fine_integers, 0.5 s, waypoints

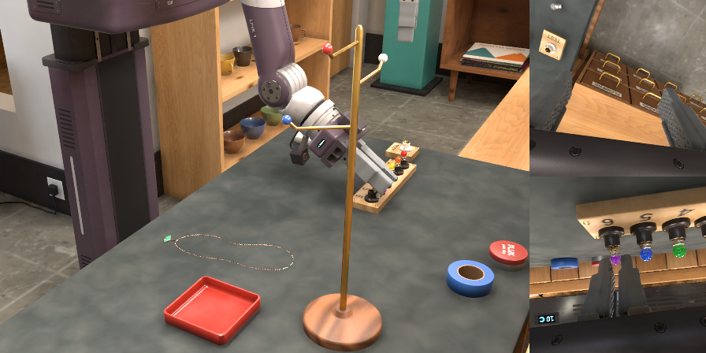R 629 -189 50, 83 -1 -56, -3 100 -5, 10. L 528 150 202, 0 -1 -100, -28 96 -1, 94. Camera 945 -1073 526, -46 76 -45, 86 51 -1
62902,-18908,5003,-608,21651,-407,971,52831,14982,20197,4394,-31100,154,9400

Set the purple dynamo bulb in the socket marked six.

62117,-18951,5880,-601,21657,-399,758,52821,14975,20204,4395,-31101,150,9400
